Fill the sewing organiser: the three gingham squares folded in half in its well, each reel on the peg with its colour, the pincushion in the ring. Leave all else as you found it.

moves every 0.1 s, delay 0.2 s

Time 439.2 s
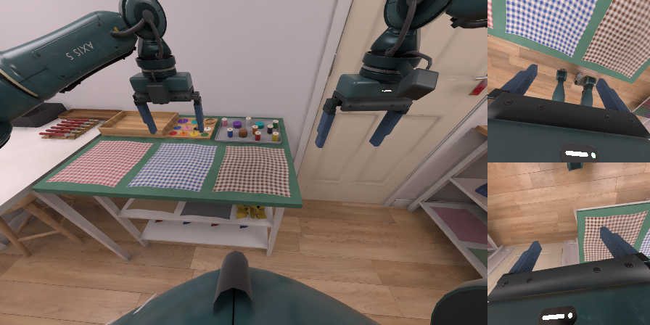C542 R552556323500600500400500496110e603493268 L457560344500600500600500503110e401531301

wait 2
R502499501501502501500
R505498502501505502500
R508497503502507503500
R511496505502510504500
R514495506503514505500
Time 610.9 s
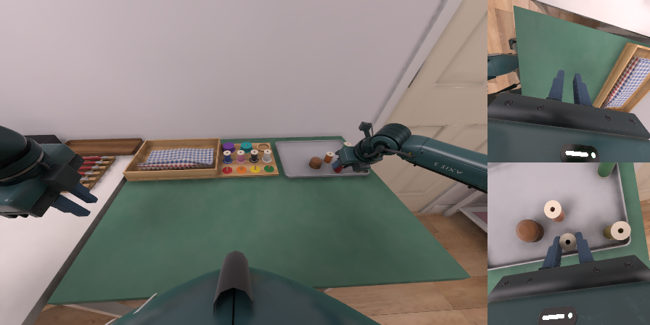C541 R586599363498587550600500504027e625546271 L417571300500599514496486599018e363535242

R486472500e497490508
R473480500e493493515
R463490500
R458498499500499500500
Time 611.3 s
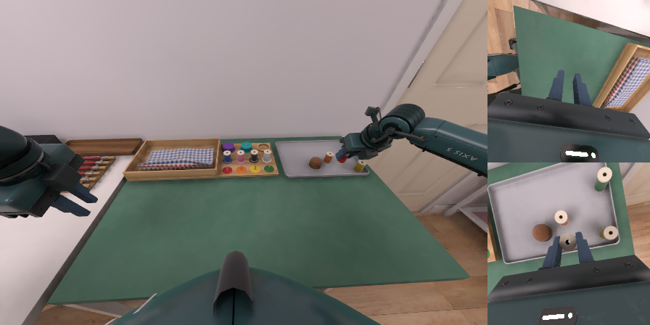C541 R583587362498586550600500504027e624543272 L417571300499599515496485599018e363535242

R456500499
R456500499
R456500499
R456500500
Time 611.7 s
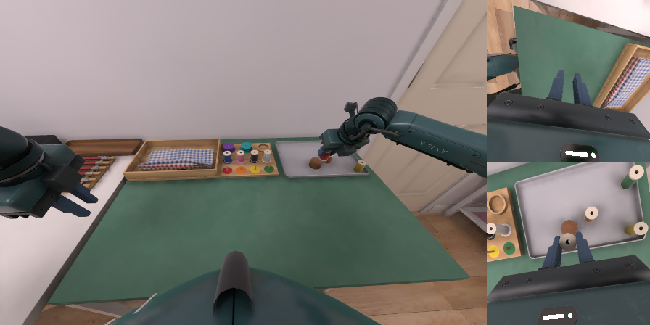C541 R566585362498586550600500505027e619544281 L417572300499599514496486599018e363535242

R456500500500499500500
R456501499e473500526
R456501499e472498525
R456500500
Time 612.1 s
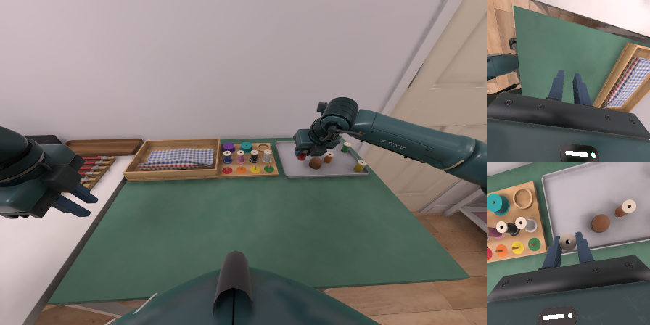C541 R546585362497587550600500506027e609546293 L417572300499599514496486599018e363535242

R456500499500499500500
R455500499
R455500499
R456500500
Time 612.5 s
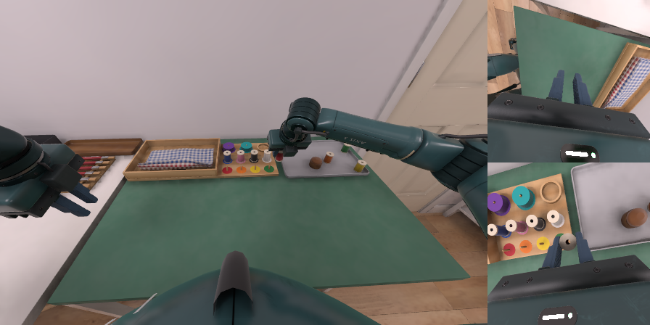C541 R526585362497587550600500506027e596545304 L417571300499599514496486599018e363535242

R456500500501499500500
R456500499
R456500498
R457501499
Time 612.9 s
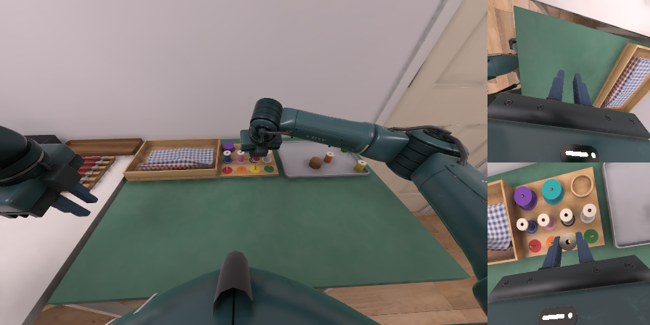C541 R506585362496587550600500507027e579546312 L417571300499599514496486599018e363535242

R461503500
R467505499
R481510499
R493514500
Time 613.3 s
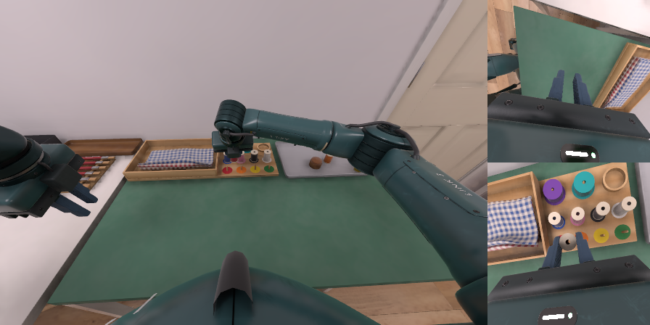C541 R487586361496587550600500507027e561546315 L417572300499599514496486599018e363535242

R500511501500499500500
hold
R500500500
hold
